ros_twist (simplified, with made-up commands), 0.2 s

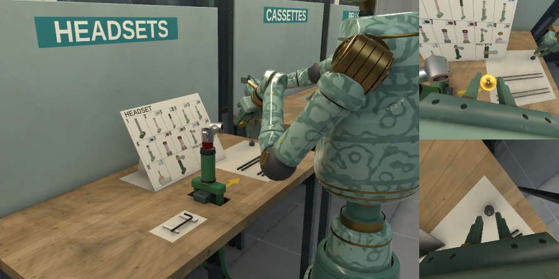R 482 -490 858, 1 1 -100, -71 -70 -1, 28. L 416 -103 1023, 60 -38 -71, -54 -84 -1, 34. Base. Camera 55 1083 1349, 36 -88 -30, -93 -37 -1

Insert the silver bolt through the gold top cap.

right_twist: {linear: {x: 0.000, y: 0.000, z: 0.000}, angular: {x: 0.00, y: 0.00, z: 0.00}}
right_gripper: {position: 0.028}
left_twist: {linear: {x: -0.013, y: 0.158, z: 0.172}, angular: {x: -0.02, y: -0.01, z: -0.15}}
left_gripper: {position: 0.024}
cmd_vel: {linear: {x: 0.000, y: 0.000}, angular: {z: 0.00}}
